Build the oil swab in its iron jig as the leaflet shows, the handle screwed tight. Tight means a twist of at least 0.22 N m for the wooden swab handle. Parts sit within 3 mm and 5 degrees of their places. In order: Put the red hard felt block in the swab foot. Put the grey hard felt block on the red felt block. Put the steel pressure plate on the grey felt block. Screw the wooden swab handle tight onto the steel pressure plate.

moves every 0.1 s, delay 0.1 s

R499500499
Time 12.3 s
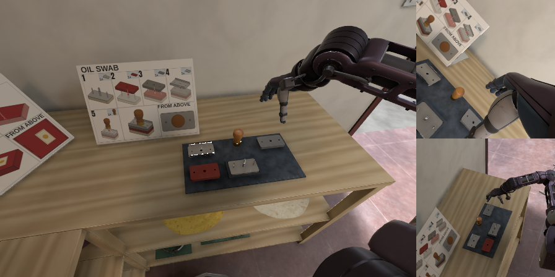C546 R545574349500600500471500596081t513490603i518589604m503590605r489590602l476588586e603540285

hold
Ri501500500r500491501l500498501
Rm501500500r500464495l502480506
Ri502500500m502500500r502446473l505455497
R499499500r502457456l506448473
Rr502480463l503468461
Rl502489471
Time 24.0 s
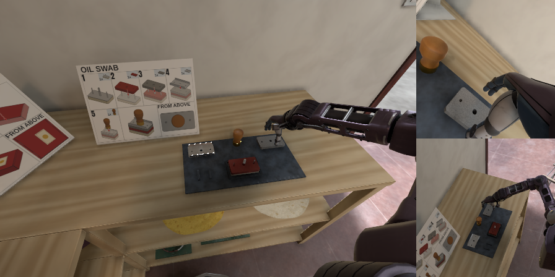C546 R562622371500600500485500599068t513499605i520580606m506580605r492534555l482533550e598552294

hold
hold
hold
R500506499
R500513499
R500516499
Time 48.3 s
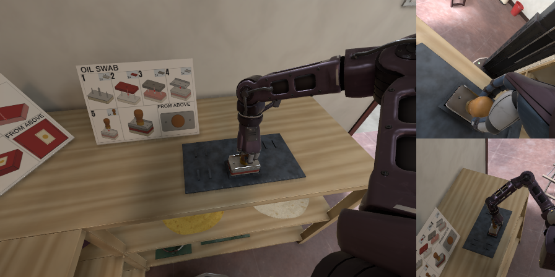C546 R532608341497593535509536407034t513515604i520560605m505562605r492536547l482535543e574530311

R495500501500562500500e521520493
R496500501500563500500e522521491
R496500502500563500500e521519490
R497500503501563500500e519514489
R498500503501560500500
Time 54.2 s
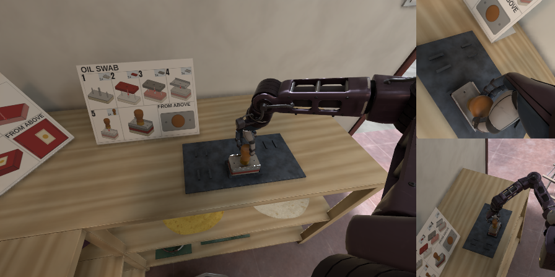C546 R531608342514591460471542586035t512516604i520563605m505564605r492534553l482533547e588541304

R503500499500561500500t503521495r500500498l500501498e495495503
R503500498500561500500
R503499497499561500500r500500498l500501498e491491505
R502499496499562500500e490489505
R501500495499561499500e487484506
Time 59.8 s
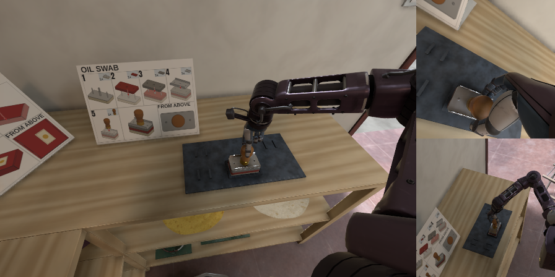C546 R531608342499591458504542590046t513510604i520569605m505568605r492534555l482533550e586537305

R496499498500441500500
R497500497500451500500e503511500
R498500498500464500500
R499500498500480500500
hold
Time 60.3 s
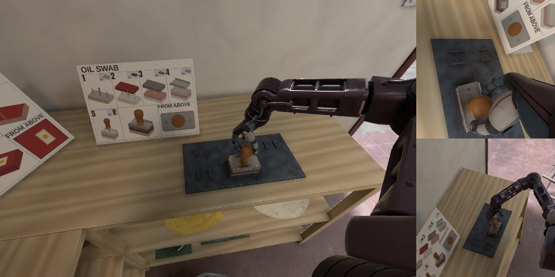C546 R531608342531590470435543563046t513510604i520569605m505568605r492534555l482533550e588542305

hold
hold
Rt500505500i500495500m500495500
hold
R499499499500501500500t500505500i500495500m500495500
R499500499500502500500t500504500i500495500m500500501
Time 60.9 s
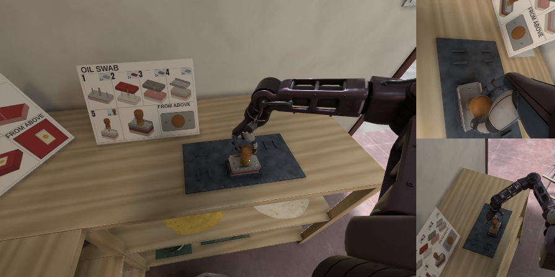C546 R531608342531591471434543561039t513513605i520565605m505565605r492534555l482533550e588542305

R500500499500505500500t500504500i500498500m500498500
R500500499500510500500t501512498i499495499m500494498r500500498l500500498
R501500500500523500500t502520495i499491498m500490496l501500498
R502500501500537500500t503520495i499490498m499490497r500500498
R502499500500549500500t503521495i499489498m499489497r500500498l501500498e501495498
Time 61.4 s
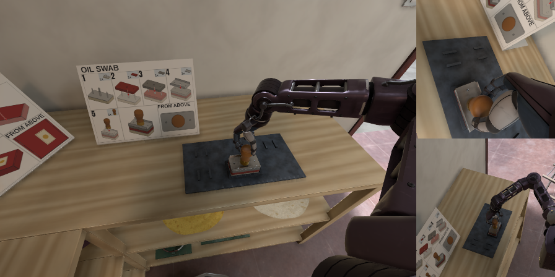C546 R531608342523591464450543575035t512516604i520563605m506564605r492534554l482533549e588542305

R503499500500557499500r500500498
R503499499500560499500r500500498l500500498
R503499499500561500500r500500498l500500498
R503499498500561500500e495496503
R502499497500561500500r500500498l500500498e490488505
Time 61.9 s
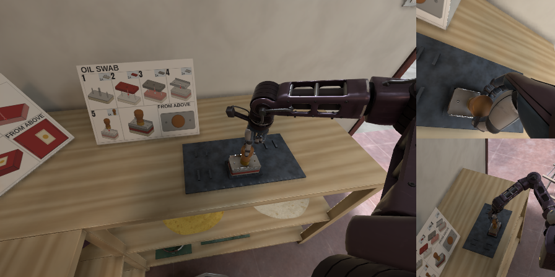C546 R532609342482591461536543583035t513516604i520563605m505563605r492534551l482533546e588541304

R501499496500561499500e488485506
R501499495500561499500e487484506
R501499495499561500500r500501498l500501499e487488506
R500499495499561500500e491494505
R499500495500561500500e492498505
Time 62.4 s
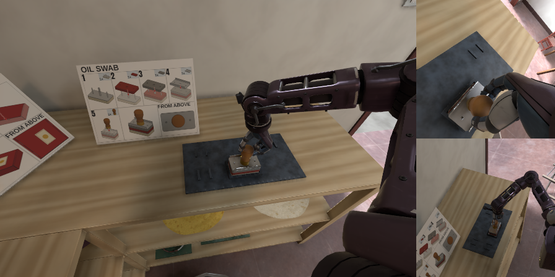C546 R532608341458591496590542508035t513516604i520563605m505563605r492534548l482534544e582534307

R498500496500561500500e494499504
R497499496500561500500t501521495r500501499l500501499e496500503
R497499496500561500500e496500503
R496499496500560500500e497500502
R496499498500560500500e498500501
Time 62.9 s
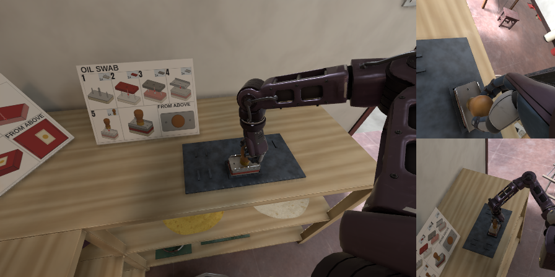C546 R532609341477591535549542424035t512516604i520563605m505563605r492535547l482535543e579534309

R495499498500560500500e502505500
R495499499500561500500e505504498
R495500500500561500500
R496500501501561500500e508505496
R496499501501560500500e510510496
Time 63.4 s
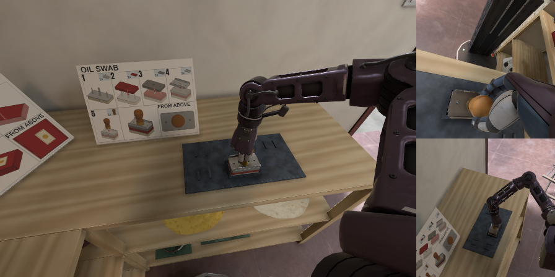C546 R531609341520591537458542420035t512516604i520563605m505563605r492536547l482535543e579535309

R497499502501561500500e512513495
R498500502500560500500e513513494
R498500502500558500500
R499499502500549500500
R499499501501536500500t504521495i498489498r499501500
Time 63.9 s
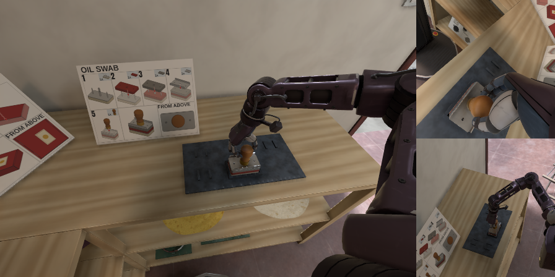C546 R531609341542591501409542496035t512516604i520563605m505563605r492536547l482535543e584540307

R499499500501520500500
hold
hold
hold
Rt501511498i499494499m500495499
Rt499500500i500499500m500500501
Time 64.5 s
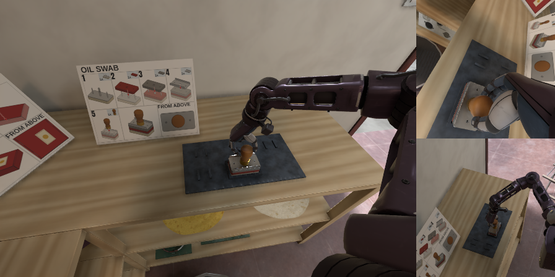C546 R531609341541591492411542518035t513516604i519563605m505563605r491536547l482535543e585539306

R499499499500497500500t500498500i500502500m500502500
R499499499500492500500t500496500i500504500m500504500
R499500498500480499500t500496500i500505500m500505499
R499500497500467499500i500503500m500503500
R500500496500454500500r500498502l501499502
R501499496500444500500r500499503l501498503
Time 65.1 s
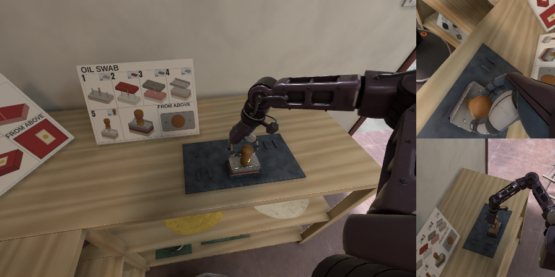C546 R531609341542591503410542494045t512510605i519568605m505568605r491536547l482535543e584540307

R501499496500439500500m501500500r500498506l500498504
R501499496500439500500r500500504
R502500497500439500500r500500502e493495504
R503500498500438500500r500500502l501500501e492488503
R503499498500438500500l501500501e492485502
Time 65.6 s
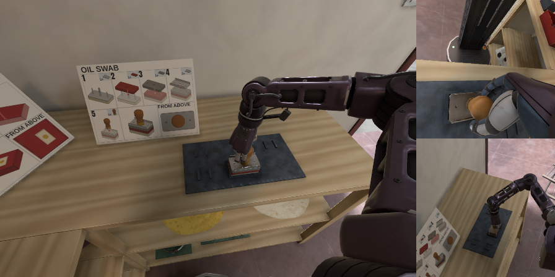C546 R531609341519591538458542419046t512510605i519568605m505568605r491534552l481533547e582541309

R503499499500439500500l501500501e493486501
R503500500500439500500r500500502l500500501e497488499
R502500501500439500500l500500502e497489499
R502499502501438500500e498490498
R501499502501439500500
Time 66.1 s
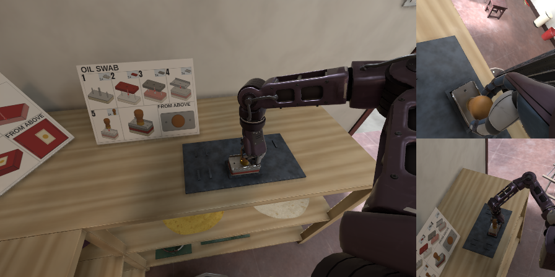C546 R532609341475591534552542425046t512510605i519568605m506568605r491534555l482533549e579535309

R501499502500439500500
R500500502500439500500e506501496
R500500503500438500500
R498499503501439500500
R498499503501439500500
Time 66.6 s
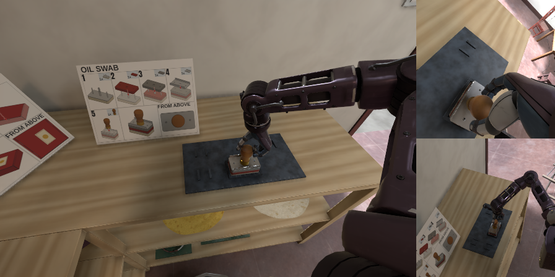C546 R532609341458590494590543511046t512510605i519568605m506568605r491534555l482533550e582534307

R497500502501438500500
R496500501500439500500
R496500501500439500500
R496499501500438500500
R496499499501438500500
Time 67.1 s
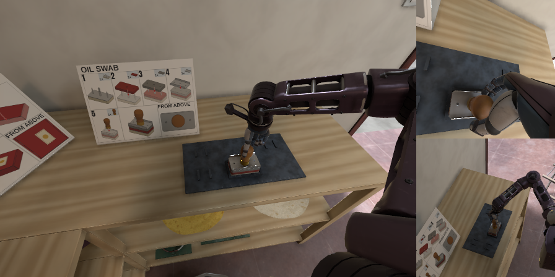C546 R532609342485590460533543584046t512510605i519568605m506568605r491534555l482533550e586537305

R496499498501438500500
R496499498500441500500
R496500498500451500500
R497500498500464500500
R499499498500480500500
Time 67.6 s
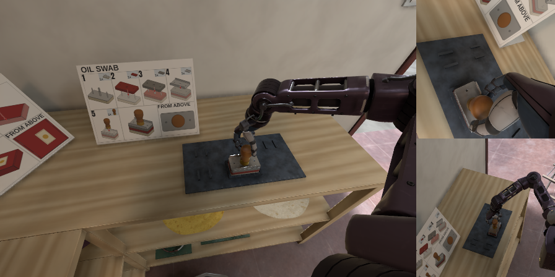C546 R531609342526591466445542572046t512510605i519568605m506568605r491534555l482533550e587540305

hold
hold
R499500500
hold
Rt500505500i500495500m500495500
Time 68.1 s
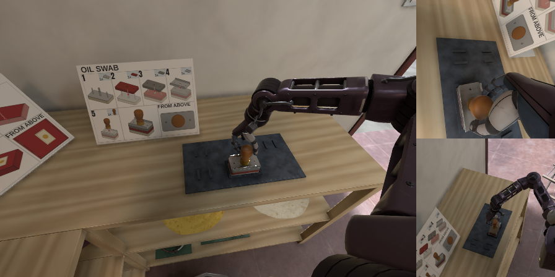C546 R531609342531591471433542561046t512510605i519568605m506568605r491534555l482533550e587541305

hold
R499499499500501500500t500505500i500495500m500495500
Rt500504500i500496500m500496500
R500500499500503500500t500507499m500497499r500500499
R500500499500507500500t501515497i500493499m500494498r500500497l501500498
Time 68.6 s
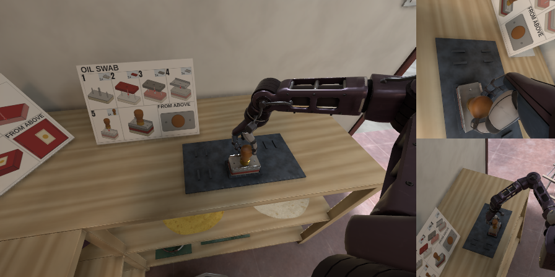C546 R531609342531591471434542562038t512513605i520564605m505564605r491534555l482533550e587541305

R500500499500516500500t502522495i499490498m499491497
R501500500500530500500t502520495
R502500500500543500500t503521495i499488498m499488497r500500498l501500498e501496498
R502499500500554499500r500500498
R503499500500559499500r500500498l500500498
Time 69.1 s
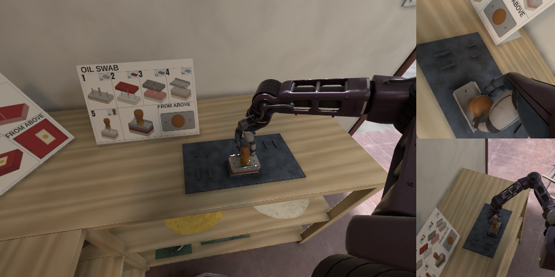C546 R531609342517591461463542583035t512516604i520563605m505563605r491534553l483533548e588540304

R503500499500561500500
R503500498500561500500m500489497r500500498l500500498e495496503
R502499497500561499500
R502499497499560499500t503519496i498490498m500491498r500501498l500501498
R501500496499560500500t503518496r500501498e491490505
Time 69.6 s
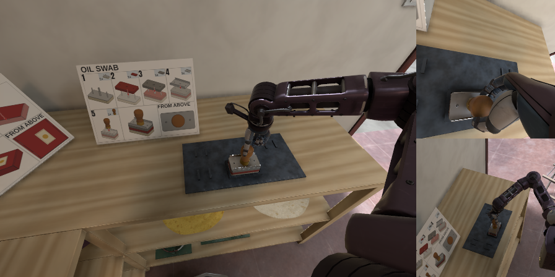C546 R532609342475591466554542573034t512516604i521563606m505563605r492534550l482533545e586538305

R501500496500561500500e488487506
R500499495500561500500t502517496r500501499l500501499e487488506
R499500495500561500500e488488505
R498500496500560500500e490491504
R498499496500560500500t502519496r500501499l500501500e492496504
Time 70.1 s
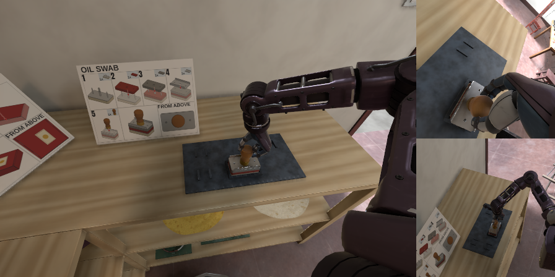C546 R532609341458591506590542488035t513515604i520563605m505563605r492535548l482534543e580533308

R497499496500561500500e495499503
R496500497500561500500t502520495m500490497e497500502
R496500497500561500500e500504501
R496499498500560501500
R496499499500560501500
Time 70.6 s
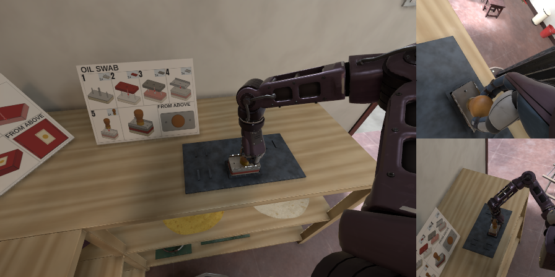C546 R532609341485591539533542415035t513515604i520563605m505562605r492536547l482535543e577532310

R496500499500561500500e506505498
R496500500500561500500e507508498
R496499501501560500500e512513496
R496499501501560500500e515516494
R497500502500561500500e513513494
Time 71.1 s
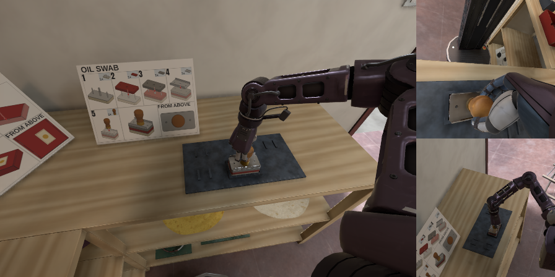C546 R531609341527591532442542430035t513515604i520562605m505562605r492536547l482535543e580536309

R498500502500561500500e511510494
R499499502500555500500
R499499501500543500500
R499499500500527499500
R499499499501513499500
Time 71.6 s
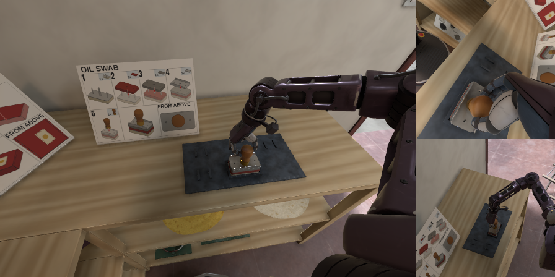C546 R531609341541591496409542509035t512515604i520562605m505562605r492536547l482535543e585540306

hold
R500500499500500500500
hold
Rt503519496m500491498
R499499498t502514497i499492498m500493498
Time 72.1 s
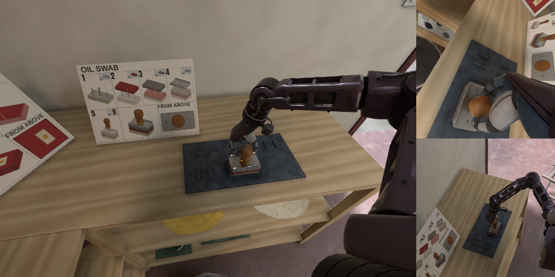C546 R531609341541591491411542519035t512515604i520562605m505562605r492536547l482535543e585540306

Rt501505500i499497500m500498500
R499499499500499499500t500499500i500501500m500501500
R499499499500497499500t500497500i500503500m500503500
R499500498500492500500t500496500i500505500m500505500
R499500497500480500500t500496500i500506500m500505500r500498502l501498502
R500499497500467500500i500503500r500497503l500499502
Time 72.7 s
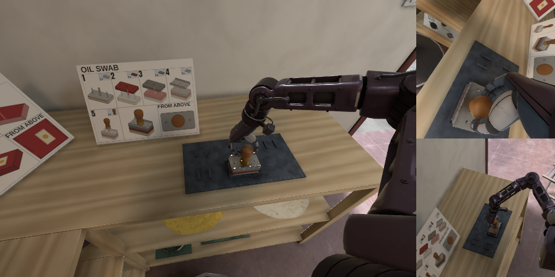C546 R531609341542591495410542511043t512511604i520567606m505567605r492536547l482535543e585540306

R500499497501454500500t501499500m500501500r500500504l500499504
R501499496500445500500r500500503l500499503
R501500496500440500500r500500502l501498503
R501500497500438500500r500500502l501499503
R502499497500439500500r500500502e493494504
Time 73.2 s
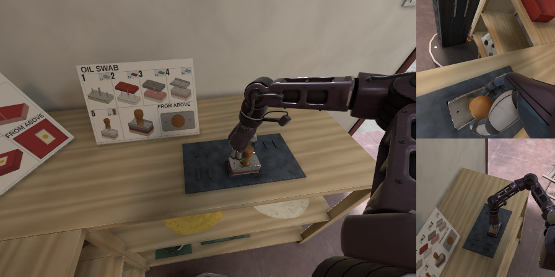C546 R531609341530591529435542437047t513509604i520569605m505569605r492534552l482532548e583542308

R503499498500438500500e492487503
R503499499501439500500r500500502e492485502
R503500499500439500500e493485501
R503499500500439500500
R502499501500438500500r500499501e497489499
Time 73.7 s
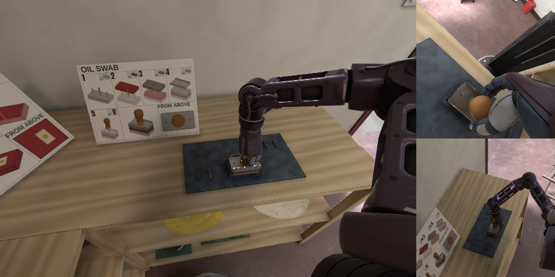C546 R532609341488591540525542413047t513509604i520569605m505569605r492534555l482533550e580537309

R502500502501438500500e497488498
R501499502501439499500
R500499502500439499500
R500499502500438500500e507503496
R500500503500438500500
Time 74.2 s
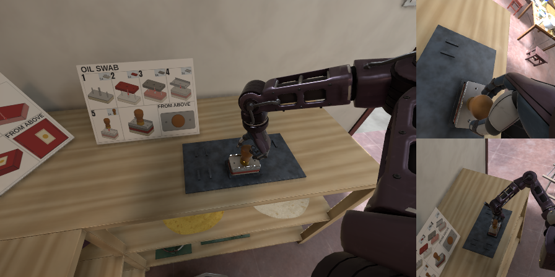C546 R532609341459591508589542481047t513509604i520569605m505569605r492533555l482533550e580533309

R499499503500438500500e509501494
R497499502500439500500
R497499502500439500500
R497500501500439500500
R496500501500438500500
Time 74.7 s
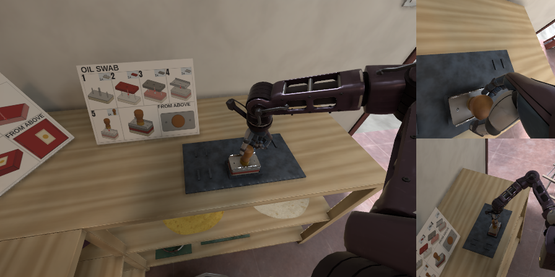C546 R532609342473591467558542569047t513509604i520569605m505569605r492533555l482533550e584535306

R495499500501438501500
R496499499500439501500e508511496
R496499499500439500500
R497500498500441500500
R497499498501450500500
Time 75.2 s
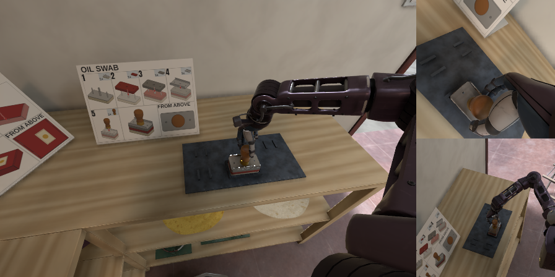C546 R531609342516590461466543584047t513509604i520569605m505569605r492533555l482533550e587539304

R498499498501464500500
R499500498500480500500
hold
hold
R499499499
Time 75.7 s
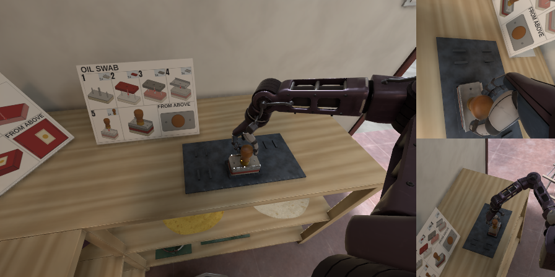C546 R531609342531591471433542561047t513509604i520569605m505569605r492533555l482533550e587541305

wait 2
Rt500506500i500494500m500494500
Rt500504500i500498500m500498500
R499500499500501500500t501516498i499493499m500493499r500500498l500500499
R499500499500502500500t500504500i500499500m501500500r499500500l500500501
R500500499500504500500i500498500m500498500
R500500500500508500500t501516497i500491499m500491498r500501499l500500499
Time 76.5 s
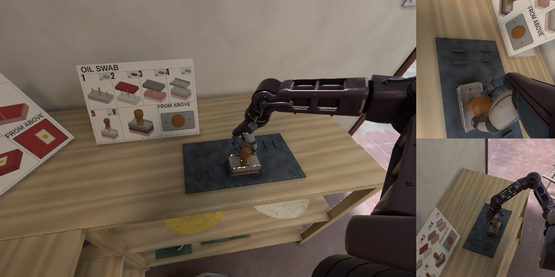C546 R531609341531591471434542562037t513516604i520565605m505565605r492533555l482533549e587541305

R500500500500519500500t502530490i499484496m500484495r500500497
R501500500500531500500t504535487i498482496m500482494l501500498e500496499
R502500500500542499500i498483496r500500498l501501498
R502500500500550499500t505535486i497481495m499481493r500500498
R502500499500554500500r500500498l500500498
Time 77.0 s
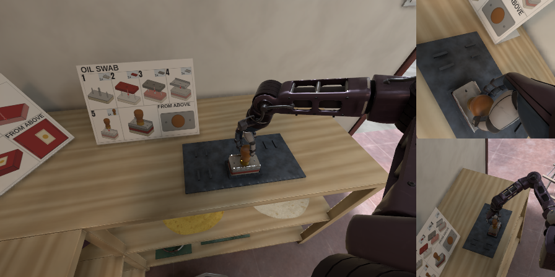C546 R532609342516591461464542583034t512518604i521563605m506564605r491534552l482533548e588540304

R503500499500556500500r500500498l500500498e496496502
R503500498499556500500
R502500498499555500500i498480495r500500498l500501498
R501500497499555500500
R501499496499555499500e491494506
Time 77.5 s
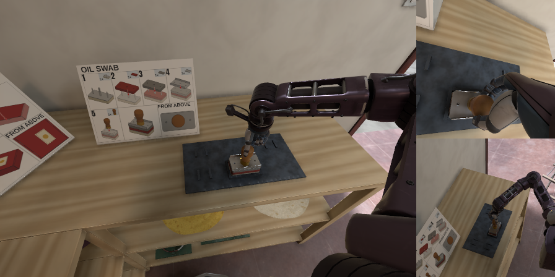C546 R532609342477591464547542577033t512518604i520563605m505564605r492534550l482534545e587539305

R500499496499554500500t505534486m500481494r500501499l500501499e488487506
R500499496500555500500e489489505
R499499496500555500500e489490505
R499499496500555500500e488489505
R498499496500555501500t505533487i497481495m499482494r500501499l500500499e490492504
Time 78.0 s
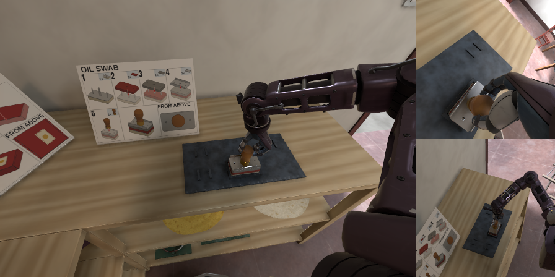C546 R532609341458591498591542504033t513518604i521563605m506564605r492535548l482535544e581534308

R498499496500554501500e494497503
R498499497500549501500e497500502
R498500498500544500500t505532488r500501499
R498500498500535500500
R498500498500526501500
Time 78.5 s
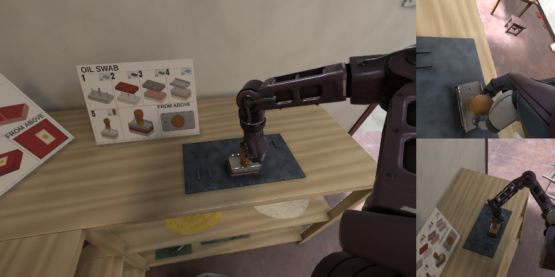C546 R532609341473591532560542432033t512518604i521563605m506564605r492536547l481535543e577532310

R498499498500514501500t507531488i496482495
Rt508531488
R498499499500501500500
Rt509532488
hold
